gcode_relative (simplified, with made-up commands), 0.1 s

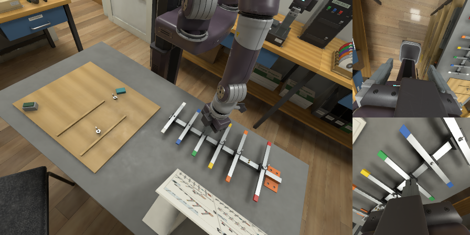R 317 -417 58, 1 -1 -100, -86 52 -1, 3. L 349 27 322, 0 0 -100, 0 -100 0, 94. Base. Camera 323 -799 593, -20 54 -81, 82 55 16

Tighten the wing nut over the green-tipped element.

T1 G91 G1 X0.3 Y-0.2 Z2.3 A0.0 B-0.1 C0.4 S0.4
T2 G91 G1 X0.3 Y-0.4 Z-0.1
